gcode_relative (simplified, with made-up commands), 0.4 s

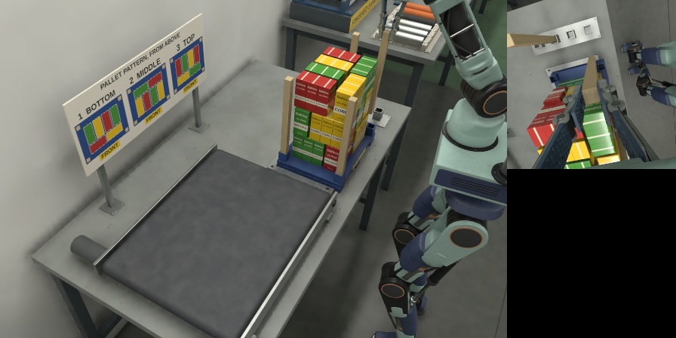R 345 -258 347, 1 -2 -100, -99 12 -1, 21. Base. Camera 174 1191 1065, 29 -66 -69, -91 -41 0

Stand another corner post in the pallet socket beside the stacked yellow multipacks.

G91 G1 X-17.5 Y37.9 Z-10.6 A-0.2 B0.0 C-0.5 S12.3
